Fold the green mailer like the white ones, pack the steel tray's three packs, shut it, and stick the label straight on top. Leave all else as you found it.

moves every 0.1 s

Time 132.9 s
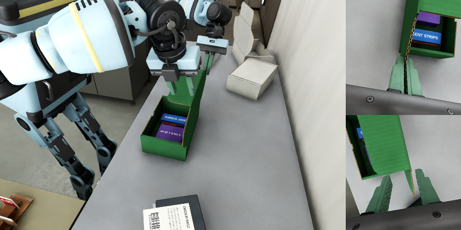C541 R514583366521595523595485474039e431544331 L538606432481585450405498532002e497565517

R494508452507499502500
R497518461513499503496
R498528468518498503500
R499533474521497503500
R499523485514498503500
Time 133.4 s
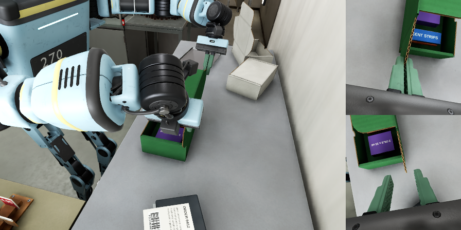C541 R513595348513585550597500475035e429556326 L538606432481585450405497532002e497565517

hold
hold
hold
R504511505500500501496
R508520510500500501491
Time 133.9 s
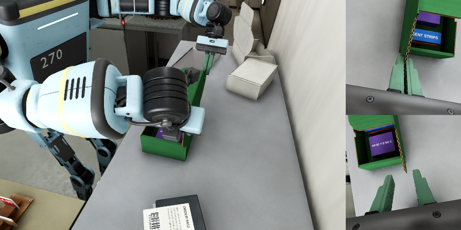C541 R514598349512585552597501476026e430558328 L538606432481585450405498532002e497565517

R507522511
R505517510500500500494
R503513508
R502510506500500500480
hold
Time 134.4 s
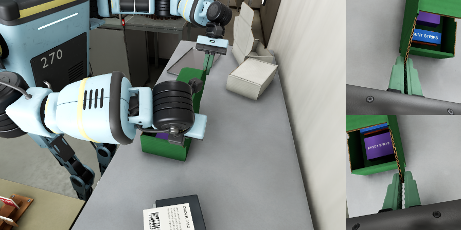C541 R516606354512585552597501476003e432563330 L538606432481585450405498532002e497565517

R500502501
hold
R500501501500502500500e497497497 L499501500500498500500
R497501502500511500500e484497484 L494501500501487500500
R493500504500521500500 L489501500501476500500
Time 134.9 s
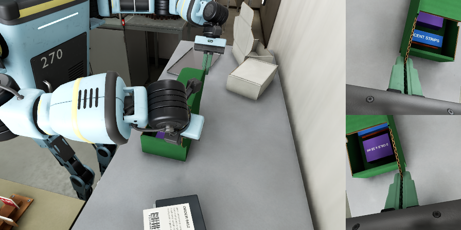C541 R515606354517585550594502465002e430562327 L537606432488585448402498519002e497565520

R489500507500526500500 L485501500501471500500e493493529
R489499509500528500500 L485501499501470500500e494490524
R490499509500529500500e473487480 L485501498501468500500e495489518
R491499511501529500500e480484487 L486501496501468500500
R492499512501530501500 L486501495501469501500
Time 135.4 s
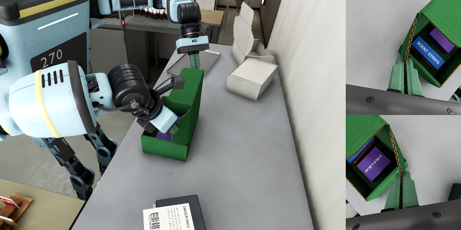C541 R508606359540585533562501422002e414558314 L529606432519585451408499462002e493560532

R494499513501531501500 L487501493501469501500e503503491
R495499513501531501500 L488502492501470501500e506507483
R496499514501530501500e507492505 L489502490501470501500e507502476
R498500515501531501500 L490502489501468501500e508497469
R500500515501532501500 L491502487501468501500
